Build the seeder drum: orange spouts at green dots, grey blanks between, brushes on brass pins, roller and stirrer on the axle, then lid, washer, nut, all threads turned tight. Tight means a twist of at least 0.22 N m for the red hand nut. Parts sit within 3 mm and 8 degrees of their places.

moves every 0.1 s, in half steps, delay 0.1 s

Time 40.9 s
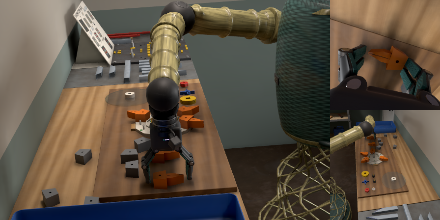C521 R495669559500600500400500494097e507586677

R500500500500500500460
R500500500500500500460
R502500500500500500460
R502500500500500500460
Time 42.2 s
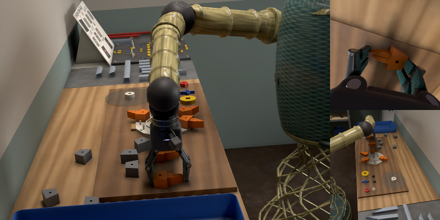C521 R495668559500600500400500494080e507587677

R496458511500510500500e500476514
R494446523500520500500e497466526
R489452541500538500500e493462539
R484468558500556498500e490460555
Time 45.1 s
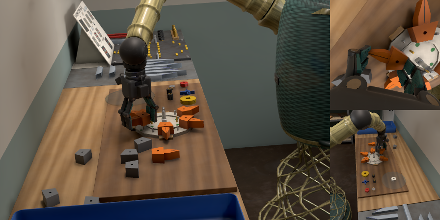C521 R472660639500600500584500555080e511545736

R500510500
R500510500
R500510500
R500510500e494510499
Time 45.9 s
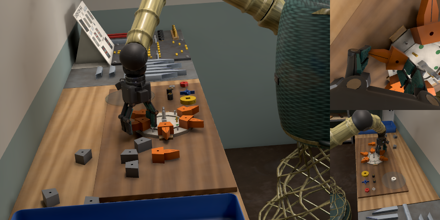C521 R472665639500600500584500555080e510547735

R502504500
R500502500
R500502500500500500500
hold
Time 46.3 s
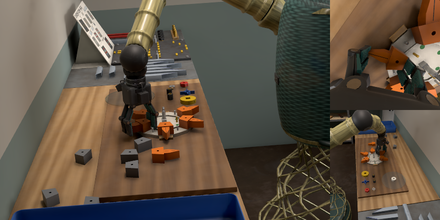C521 R472666639501600501584499555080e510547735

R500502500500500500511
hold
hold
hold
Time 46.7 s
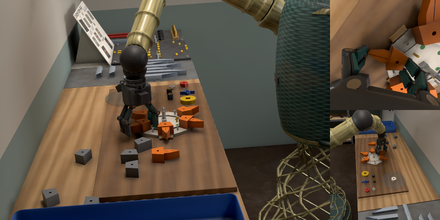C521 R472666639501600501584499555091e510548735

R500496500
R500488500
R500476498
R503462496e509486508
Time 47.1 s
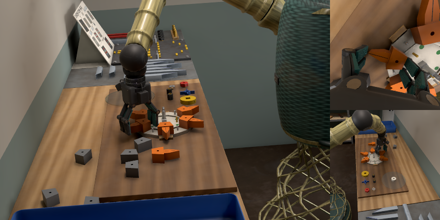C521 R472664639501600501584499555091e510547735

R505456493500502500500e511484508
R510468479500508500500e510484490
R519482463500514500506e508486469
R531494441500520500500e510486447
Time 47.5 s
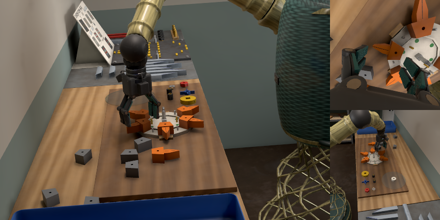C521 R473657636500600501586499552091e512544735

R538498424500526500500e513486427
R547502407500532500500e516486409
R553504396500538500500e522486400
R553508398498536500500e524490401
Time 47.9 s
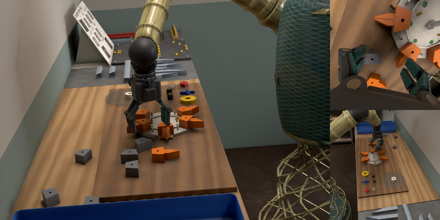C521 R482657618501600501595499532097e515541720

R547514409498532502500e522498410
R535518429498526502500
R528520448498520500500
R516514468498512500500
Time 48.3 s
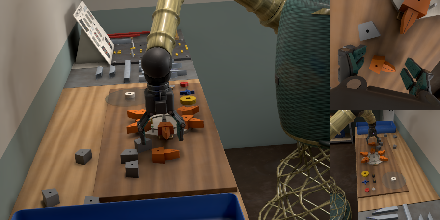C521 R491660600500600501600500510097e520540700

R509508485
R503502494500502500500
hold
R500500500
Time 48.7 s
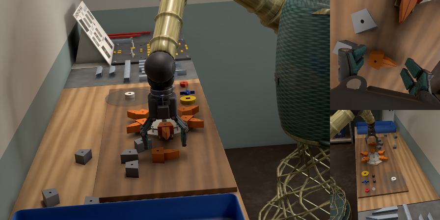C521 R493662597500600500600500505097e521540695

hold
hold
hold
R500504500
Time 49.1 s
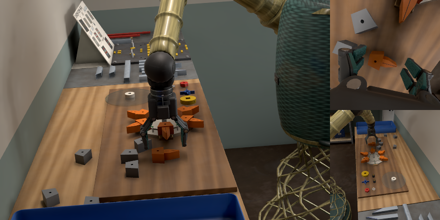C521 R493662597500600500600500505097e521540695

R500508502
R500516502e494508501
R500520502e492512501
R500522502
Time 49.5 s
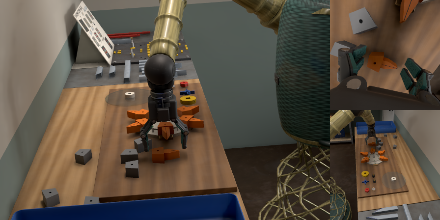C521 R493664597500600500600500506097e520541695

R500522500
R502516500
R502510500
R500504500
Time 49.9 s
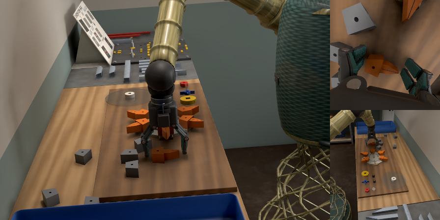C521 R493668598500600500600500506097e519543694

hold
R500500500500500500460
R500500500500500500460
R500500500500500500460
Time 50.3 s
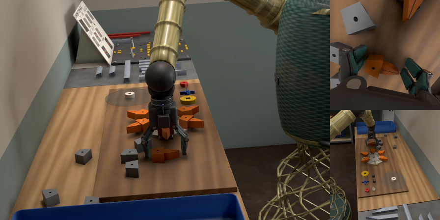C521 R493669598500600500600500506081e519543693

R500500500500500500460
R500500500500500502490
R500500500500500502490
R500500500500500500490
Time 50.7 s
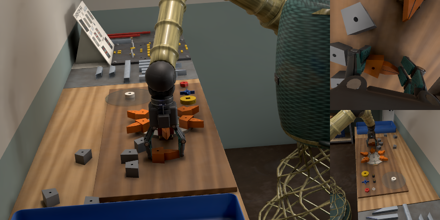C521 R493669598500600500600500506080e520543693

hold
hold
hold
hold
R500488500
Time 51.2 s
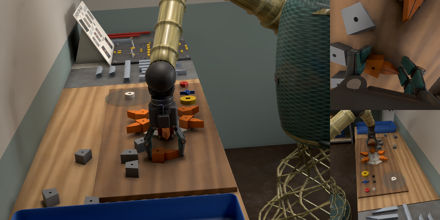C521 R493669598500600500600500506080e519543693

R500472502500498500500e501488516
R499444516500492500500e504476537
R498426534500482500500e506466558
R498422559500470500500e501466584
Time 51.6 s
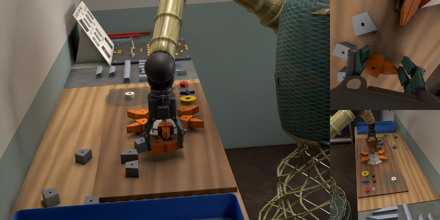C521 R492658601500600500599500512080e520538700

R493430582500458498500e495474605
R491456606500444498500e486488622
R488476622500434498500e482502635
R489492630502432500500e481516639
